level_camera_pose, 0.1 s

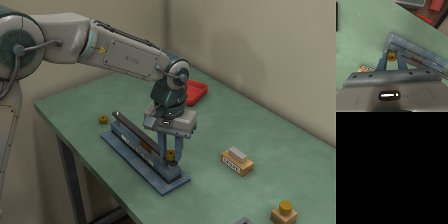R -6 636 747, 0 100 -1, -92 0 38, 27. Camera 730, -1 57 82, 100 2 0
R498659437500600499408500538027

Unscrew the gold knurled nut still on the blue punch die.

R499659437499600499401499489021
